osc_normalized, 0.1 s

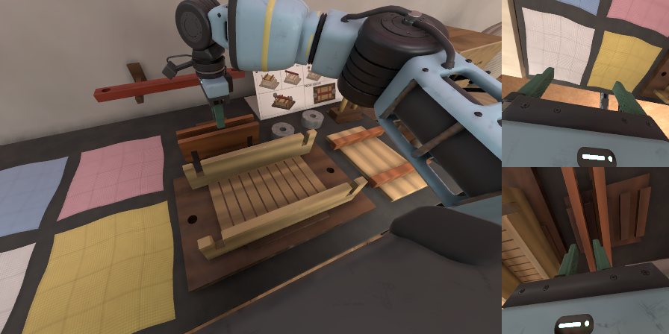R 638 -98 130, 1 0 -100, 100 0 1, 29. L 433 394 243, 0 0 -100, 0 -100 0, 110. Base. Head -22 50. Camera 228 -29 411, 60 -24 -77, -37 -93 0

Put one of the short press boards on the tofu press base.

[0.000, 0.000, -0.034, 0.000, 0.000, 0.000, 0.48, 0.000, 0.000, 0.000, 0.000, 0.000, 0.000, -1.00, 0.000, 0.000, 0.000, 0.000, 0.000]
